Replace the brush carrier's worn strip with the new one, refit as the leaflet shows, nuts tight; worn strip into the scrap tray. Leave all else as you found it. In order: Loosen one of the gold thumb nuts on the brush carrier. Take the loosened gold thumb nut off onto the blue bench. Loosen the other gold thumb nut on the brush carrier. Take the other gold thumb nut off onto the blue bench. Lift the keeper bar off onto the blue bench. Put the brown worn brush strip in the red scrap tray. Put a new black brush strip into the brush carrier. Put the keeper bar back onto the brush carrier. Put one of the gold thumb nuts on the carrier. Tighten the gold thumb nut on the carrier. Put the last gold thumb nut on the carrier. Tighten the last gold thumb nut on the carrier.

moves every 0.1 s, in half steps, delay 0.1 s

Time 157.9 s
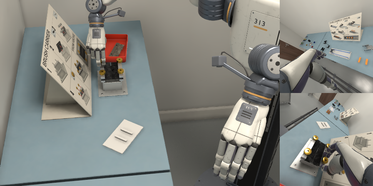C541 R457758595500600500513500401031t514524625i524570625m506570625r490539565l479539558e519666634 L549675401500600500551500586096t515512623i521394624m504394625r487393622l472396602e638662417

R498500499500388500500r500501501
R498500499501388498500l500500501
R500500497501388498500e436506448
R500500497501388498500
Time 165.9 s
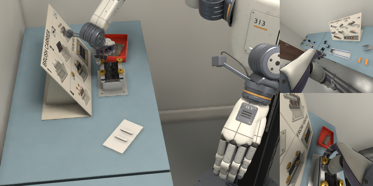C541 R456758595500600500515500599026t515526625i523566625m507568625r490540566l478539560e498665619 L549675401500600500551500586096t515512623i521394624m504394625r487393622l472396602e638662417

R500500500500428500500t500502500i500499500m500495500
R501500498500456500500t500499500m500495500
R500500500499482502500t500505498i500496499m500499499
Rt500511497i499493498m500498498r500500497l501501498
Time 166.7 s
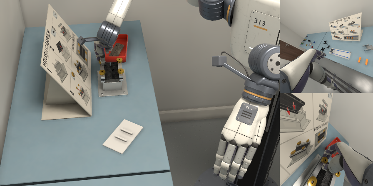C541 R456758595500600499469501595018t515530624i524563625m507563625r490540563l479540557e505660624 L549675401500600500551500586096t515512623i521394624m504394625r487393622l472396602e638662417

R500498500503544500500i499493498r500500497l500500498e481522486
R499500502500576500500r500500497l500500498
R499500502500600500500
R500500500500608500500t503511497m499496498r500501497l500501498
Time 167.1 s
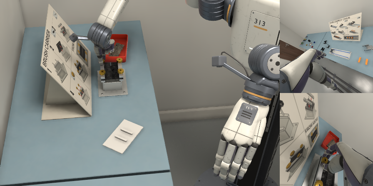C541 R456757595500600500509500600018t514530624i524562625m507563625r490540559l479540554e501664621 L549675401500600500551500586096t515512623i521394624m504394625r487393622l472396602e638662417

R500500500500610500500t504513496i499493498m499495498l500501498e473520475
R500500500500610500500t504514496
R502500501498612499500t504515495i499492497m500495498r500501499l500501499
R502500501498610499500t503514496l500501499e495508496
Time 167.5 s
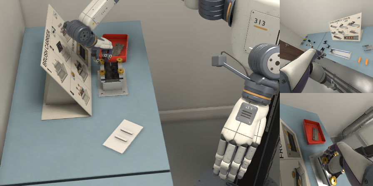C541 R456758595500600500578500563017t515530624i524562625m506562624r490541557l478541552e495668616 L549675401500600500551500586096t515512623i521394624m504394625r487393622l472396602e638661417

R502500501500610500500r500501499
R502500501500610500500e511506516
R502498501500610500500
R502500501499610502500i498492498r499502499e534502538
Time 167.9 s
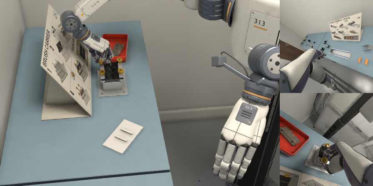C541 R456758595500600500599500489017t515530624i524562625m506562624r490542556l478542551e495669616 L549675401500600500551500586096t515512623i521394624m504394625r487393622l472396602e638662417

R502500501499612502500
R502498501499612502500e561502555
R502500501497610500500
R502500501499608502500e578494555
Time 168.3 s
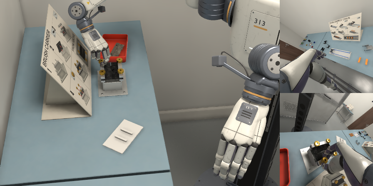C541 R456758595500600501561500420017t514530624i524562625m506562624r490543556l478542551e504669624 L549675401500600500551500586096t515512623i521394624m504394625r487393622l472396602e638662417

R502500501500610500500
R503500500499612502500t504514496i498491497m500496499
R503500500500610503500e575464536
R501500498500610503500
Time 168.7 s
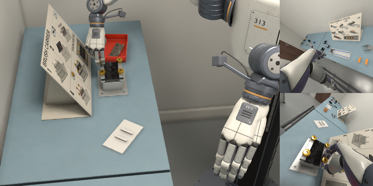C541 R456758595501600500496500400017t514530624i524562625m506562624r490543556l478542551e519666634 L549675401500600500551500586096t515512623i521394624m504394625r487393622l472396602e638661417

R500500500500610503500
R501500498500608503500
R500498497502606501500
R500498497500604500500
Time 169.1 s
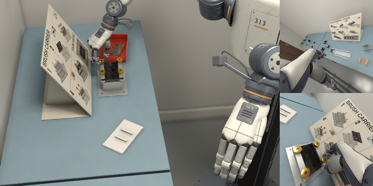C541 R456758595500600500420500440017t515530624i524562625m506562625r490543556l478542551e525652635 L549675401500600500551500586096t515512623i521394624m504394625r487393622l472396602e638662417

R498500496499606502500
R498500496502606501500
R501500498503602500500t503511497i499494498m500498499
R501502498503578500500t501504499i500499500m500499500
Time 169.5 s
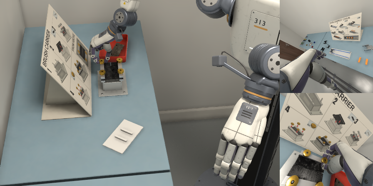C541 R456758595500600499400500503017t515529624i524561625m506561624r490543556l478542551e509637620 L549675401500600500551500586096t515512623i521394624m504394625r487393622l472396602e638662417

R501500498503546500500t500499500i500502500m500502500
R501500498500506500500t500497500i500504500m500504500
R500500500500470500500t501495500i500507500m500506500
R498498499500430500500t500495500i500507500m500506500r500499502l500500503
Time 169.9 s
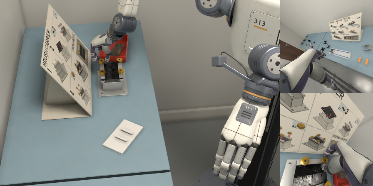C541 R456758595500600500407500536022t515527624i524564625m506565625r490543556l478542551e504637616 L549675401500600500551500586096t515512623i521394624m504394625r487393622l472396602e638661417

R497498498500404500500t500497500i500504500r500498506l501498505
R501498498500396500500r500498504l500499503
R503500502500398500500r500498506l501498505
R505502504500402500500m500500501r500499505
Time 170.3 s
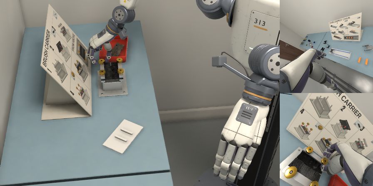C541 R456757594500600500402500480031t515523624i524570625m506570625r490541560l478540555e513638624 L549675401500600500551500586096t515512623i521394624m504394625r487393622l472396602e638662417

R505502504500402500500l501499504
R502500501500402500500e542598541
R500500500500394500500r500500502
R498500496498390499500
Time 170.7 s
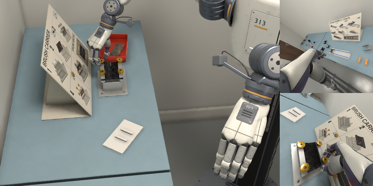C541 R457758595499600501438500422031t515523624i524570625m506570626r490540565l479539559e527656637 L549675401500600500551500586096t515512623i521394624m504394625r487393622l472396602e638662417

R497500498498388499500
R498500499500388500500e428540467
R498500499500388500500
R498498499501390498500
